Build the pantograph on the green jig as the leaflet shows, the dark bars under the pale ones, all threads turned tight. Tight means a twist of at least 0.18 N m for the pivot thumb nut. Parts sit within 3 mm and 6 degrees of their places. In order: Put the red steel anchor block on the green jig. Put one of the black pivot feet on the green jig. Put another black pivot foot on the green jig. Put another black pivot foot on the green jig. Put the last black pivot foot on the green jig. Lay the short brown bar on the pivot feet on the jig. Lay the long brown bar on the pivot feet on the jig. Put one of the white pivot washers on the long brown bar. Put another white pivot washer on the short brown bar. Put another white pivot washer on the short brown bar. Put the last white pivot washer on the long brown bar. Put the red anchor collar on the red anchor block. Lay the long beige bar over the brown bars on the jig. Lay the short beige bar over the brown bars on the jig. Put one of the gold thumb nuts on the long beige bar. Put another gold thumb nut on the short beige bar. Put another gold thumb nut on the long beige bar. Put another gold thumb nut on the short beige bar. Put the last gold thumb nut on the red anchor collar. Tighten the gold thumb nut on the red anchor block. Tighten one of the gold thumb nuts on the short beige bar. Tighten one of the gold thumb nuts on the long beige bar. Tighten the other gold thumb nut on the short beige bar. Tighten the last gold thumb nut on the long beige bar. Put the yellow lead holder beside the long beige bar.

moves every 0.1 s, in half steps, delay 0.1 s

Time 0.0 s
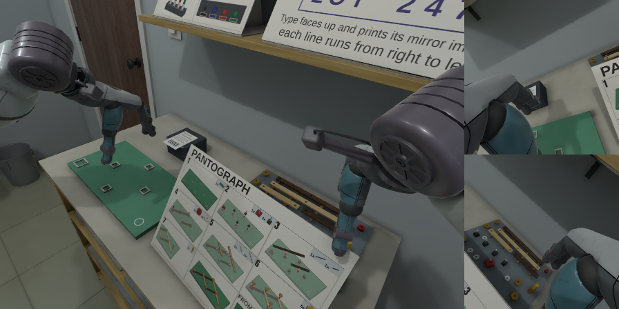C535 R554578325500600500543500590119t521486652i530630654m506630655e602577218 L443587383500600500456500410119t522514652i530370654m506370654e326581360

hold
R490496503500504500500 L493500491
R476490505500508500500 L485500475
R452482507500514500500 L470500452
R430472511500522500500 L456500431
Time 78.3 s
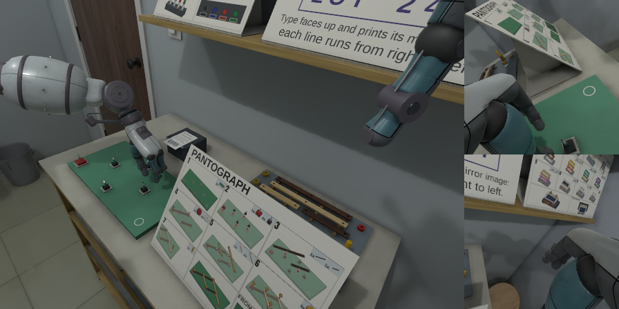C535 R549521296500600500600500507119t521486652i530630654m506630655e565495192 L446631408502600499414502552016t522468654i523416655m509446593e325547384

L600454541500438500500
L600458532502436500500
L599462520501438498500
L599464510503442497500
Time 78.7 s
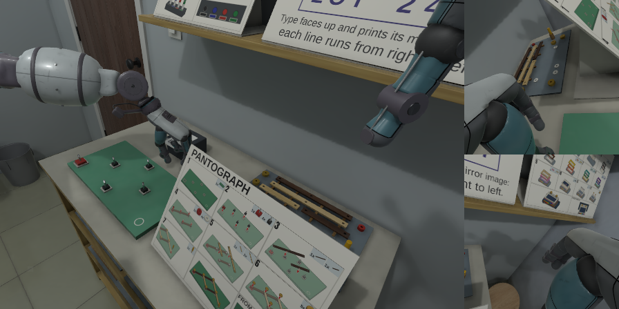C535 R549521296500600499600500507119t521486652i530630654m506630655e565495192 L466621416501600499401501510016t522468654i523416655m509446593e332548389

L596468496504444499500
L595470484502446500500
L596468472501446498500e575506538
L597468457504444499500e587506539
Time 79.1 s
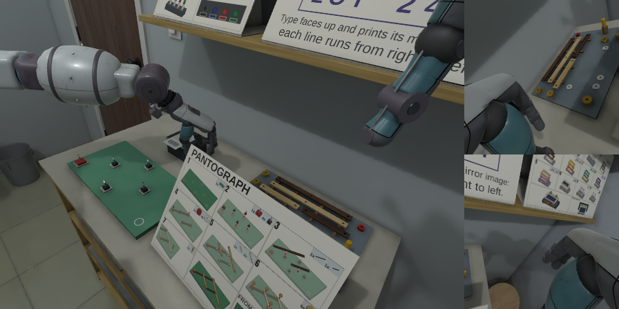C535 R549521296500600499600500507119t521486652i530630654m506630655e565495192 L485615414501600499404500472016t522468654i523416655m509446593e344551395

L600464444504440499500
L600464428504440499500
L594464417502442500500
L587462406502440501500e659504533
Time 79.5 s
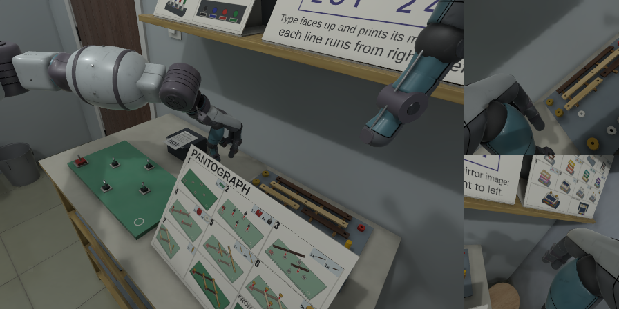C535 R549521296500600499600500507119t521486652i530630654m506630655e565495192 L504608402501600499423501436016t522468654i523416655m509446593e365553403

L578460402502440501500e672496524
L570458396502440501500e679492512
L561460391501440504500e684492498
L556454387501440504500e689470483
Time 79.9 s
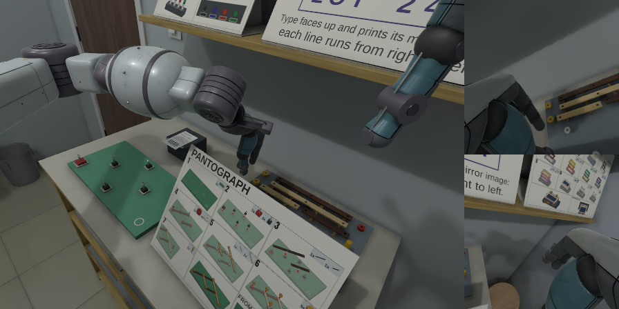C535 R549521296500600499600500507119t521486652i530630654m506630655e565496192 L519600382502600499457500410016t522468654i523416655m509446593e397553408

L548456388501440504500e678434471
L539456394501444504500e659402459
L528458409501450504500e630386451
L517466430501460504500e592398456
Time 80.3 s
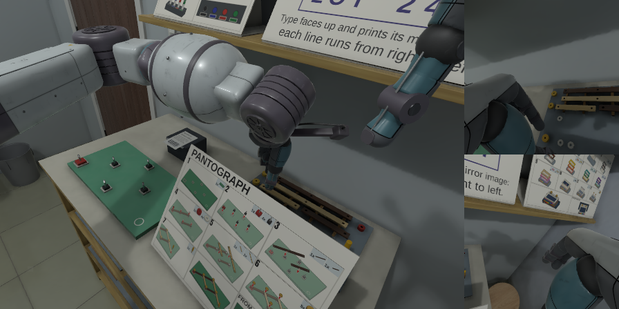C535 R549521296500600499600500507119t521486652i530630654m506630655e565495192 L529591361502600499497500400016t522468654i523416655m509446593e432542403

Re500500500 L508476455501472504500e559422464
L503490479e532458478
L501498494499496502500
hold
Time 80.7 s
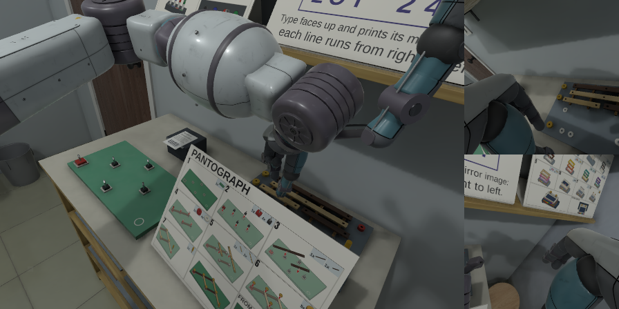C535 R549521296500600500600500507119t521486652i530630654m506630655e565495192 L530587353501600501513500401016t522468654i523416655m509446593e445526396

hold
hold
hold
L502500500
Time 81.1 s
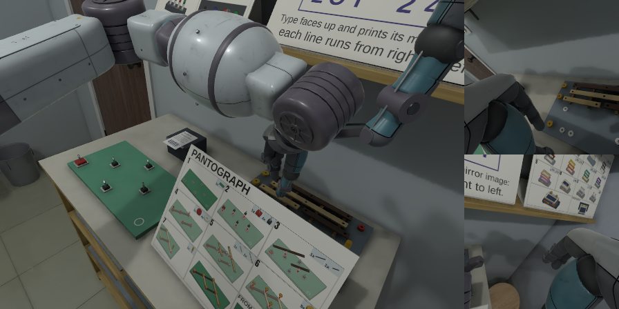C535 R549521296500600499600500507119t521486652i530630654m506630655e565495192 L530587353500600500514500401016t522468654i523416655m509446593e445526396

L502500500
hold
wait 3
Lt499506501i499492501
Lt499520502i498477502
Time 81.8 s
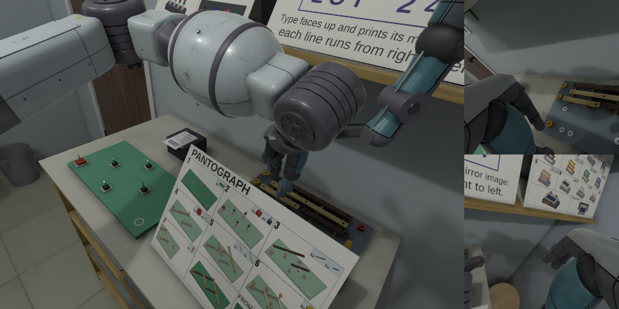C535 R549521296500600500600500507119t521486652i530630654m506630655e565495192 L530587353500600500513500401016t522468654i523416655m509446593e446526396

Lt500533501i499465500
Lt501534498i500468497
Lt501526496i501478496
hold
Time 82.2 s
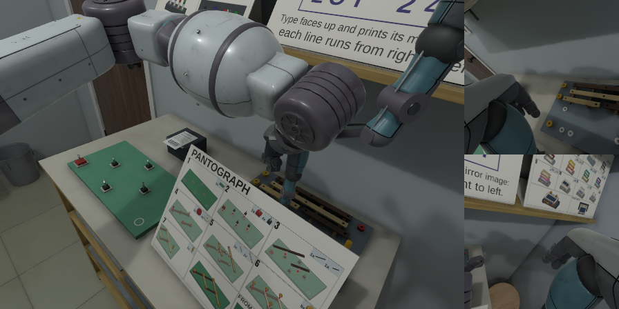C535 R549521296500600500600500507119t521486652i530630654m506630655e565495192 L530587353500600500513500401065t521499655i521381655m509446593e445526396

hold
hold
Lt500501500
hold
hold
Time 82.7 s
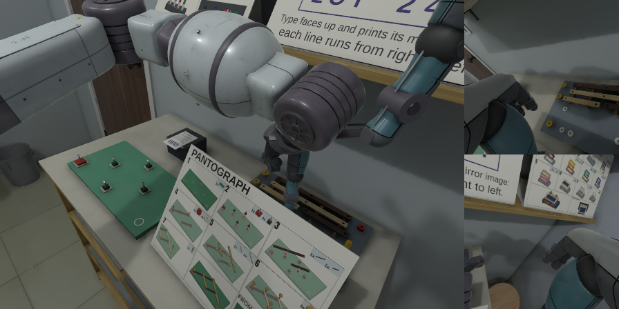C535 R549521296500600500600500507119t521486652i530630654m506630655e565495192 L530587353500600500513500401084t522513652i522371653m509446593e445526396

L515512503500506500500t500493502i500502501e505488495
L534528506500512500500t500490501i500505501e513470487
L558550511502520500500t500489501i500508502e524456478
L579566515502526500500t500491500i500509501e538452469
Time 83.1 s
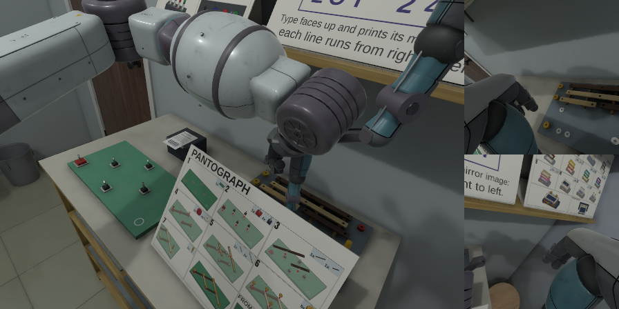C535 R549521296500600499600500507119t521486652i530630654m506630655e565496192 L533590353500600500510500400077t522507654i522374654m509446593e447523395

L590582518502534500500t500491500i500510501e543484474
L597584521501540498500t500490500i500510500e540520485
L597592521501544498500t500490499i500510499e534564498
Re500500500 L597594521501548496500t500490496i500510499e529572500
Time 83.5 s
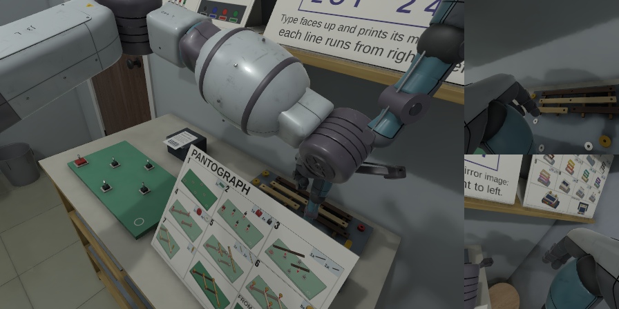C535 R549521296500600500600500507119t521486652i530630654m506630655e565495192 L551605357499600501487501401058t522495654i522386655m509446593e456519390

L595596519501550496500t501490488i500510493e526566498
L597590519501550496500t502490483i501510488e525554494
L594586517501548496500t502493485i502509484e525554492
L588578519501544494500t501493492i502508488e526554490
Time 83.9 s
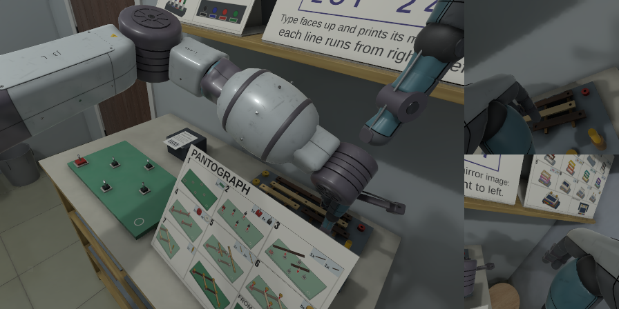C535 R549521296500600499600500507119t521486652i530630654m506630655e565495192 L571623361499600502455501411036t523480642i522402647m509446593e463532388

L570558517501534494500t500492497i502508494e519540492
L546540512501522494500t500496499i501503498
L522518507501512496500t500499499i501503499
L507506503i500504500
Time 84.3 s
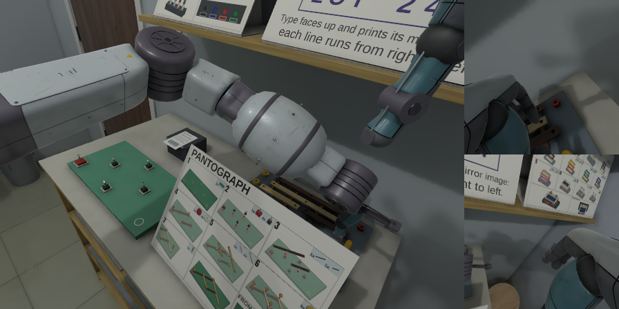C535 R549521296500600499600500507119t521486652i530630654m506630655e565495192 L586636364501600502434502425022t524472634i525412636m509446593e468540386

Lt500499500
Lt500499500i500501500
Lt500496499i500503498m500500499
Lt500499500i500500499m499500500
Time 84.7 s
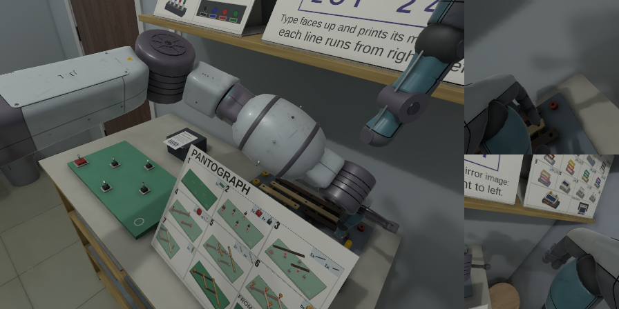C535 R549521296500600500600500507119t521486652i530630654m506630655e565495192 L587637364502600503433503426020t524471633i525415636m509446593e468541386

L500502502i500501500
Lt500497500i500503500m500500499
L499500502t501494498i501506498m501501496
Lt500499500i500499500m500500501
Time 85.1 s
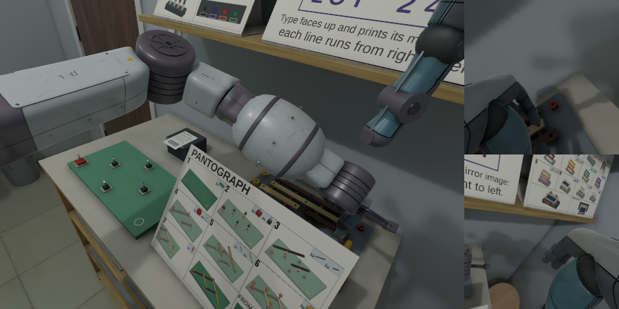C535 R549521296500600500600500507119t521486652i530630654m506630655e565495192 L587637364502600503433503426017t524469633i526417635m508446592e468542386

hold
Li499496502
Lt500502502i499497503
Lt500508510i500488513m500498514
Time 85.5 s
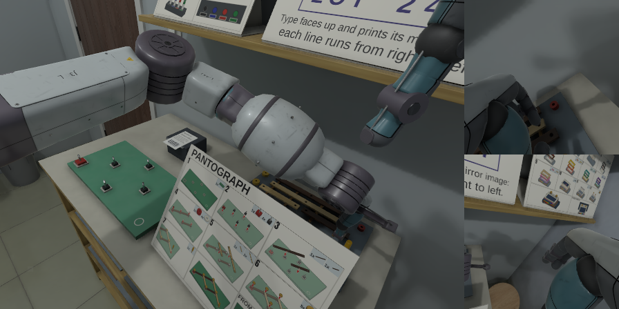C535 R549521296500600500600500507119t521486652i530630654m506630655e565495192 L587637365502600503433503426016t524468633i526416635m508446593e468541386

Lt501522519i502472519m499488538
Lt499534517i507463514m499453555
Lt499531509m501429543
Lt497521500i506489500m502440519
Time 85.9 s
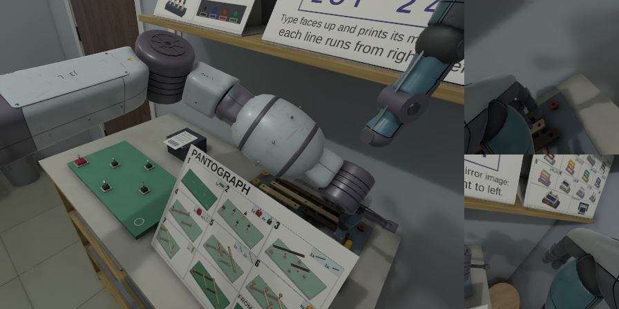C535 R549521296500600500600500507119t521486652i530630654m506630655e565495192 L587637365502600503433503426062t525491652i528385655m507431636e468542386

Lt498510498i503494498m502472501
Lt498506498i502496499m501490499
hold
hold
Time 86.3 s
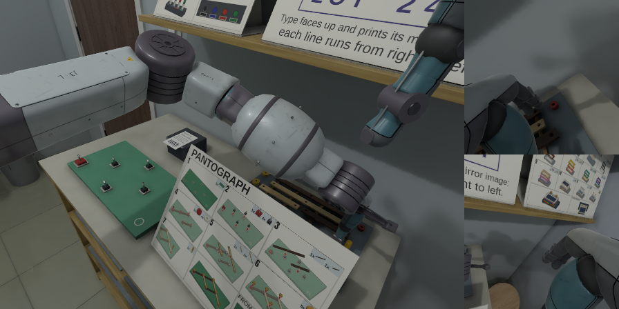C535 R549521296500600500600500507119t521486652i530630654m506630655e565495192 L587637365502600503433503426119t522512652i534371654m509372654e468542386

L500500502t500498501i500503501m500501500
L492500510498500500500t500490502i500506501m500505500
L482500521t500487502i500509501m500508500
L469500534497500503500t500487500i500509500m500510500
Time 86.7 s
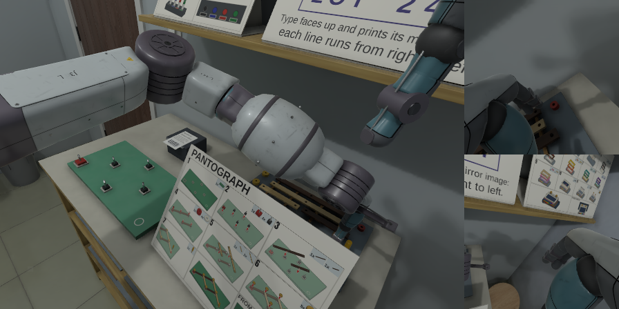C535 R549521296500600500600500507119t521486652i530630654m506630655e565495192 L587637365502600502433503426117t521510653i534374655m509372654e467542386

L462500542t500490499i500509499m500510500e464490523
L466500539497498503500t500491499i500510499m500510500e468490520
L475502526t500491500i500510500m500510500
L489502513t500490500i500510500m500511500
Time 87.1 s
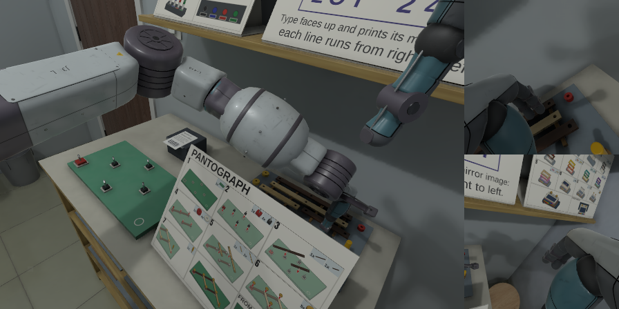C535 R549521296500600500600500507119t521486652i530630654m506630655e565495192 L580637373501600500433501426088t521494653i534387654m509385654e460540391

L497500505t500489500i500510500m500511500
Lt500489500i500510500m500511500
Lt500490500i500511500m500511500
Lt500491500i500511500m500511500
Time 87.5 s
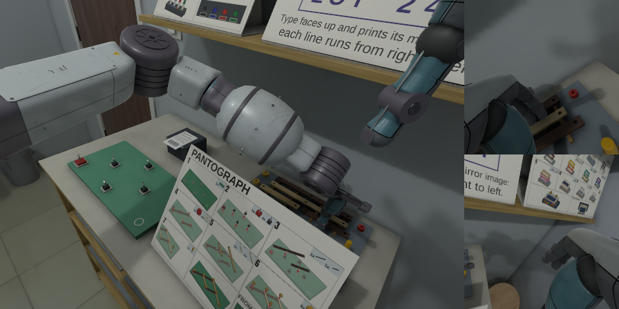C535 R549521296500600500600500507119t521486652i530630654m506630655e565495192 L578637374500600500433500426061t521482653i534400654m509399654e458541392

Lt500492500i500511500m500510500
Lt500492500i500506500m500510500
L500498502t500499500i500504500m500505500
Lt500498500i500504500m500504500
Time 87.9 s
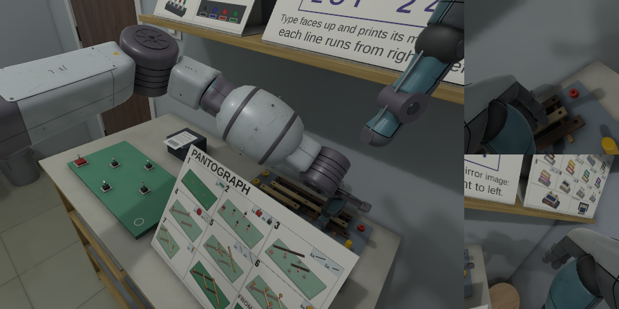C535 R549521296500600500600500507119t521486652i530630654m506630655e565495192 L578637374500600500433500426037t521471653i534413654m509413654e458541392

Lt500501500i500499500m500501500
Lt500494499i500502500m500503499
Lt500499500i500501500m500501500
Li500501500
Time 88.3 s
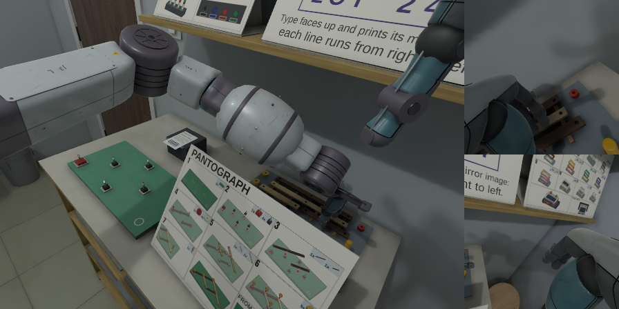C535 R549521296500600500600500507119t521486652i530630654m506630655e565495192 L578637374500600500433500426033t521469653i534415654m509416654e458540392

Lt501493499i499503499m500504499
Lt500500501i500501500m500500501
Lt500498500i500501500m500501500
Lt499503501i500499501m500498501
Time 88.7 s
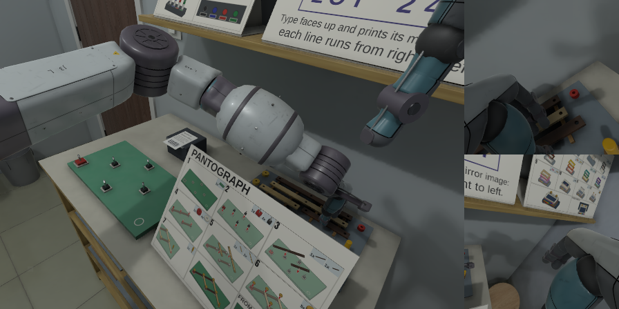C535 R549521296500600500600500507119t521486652i530630654m506630655e565495192 L578637374500600500433500426027t522466653i533418654m509418654e458540392

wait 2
L502512501m500499500
L503522503
L503528503
L502522501500502500500
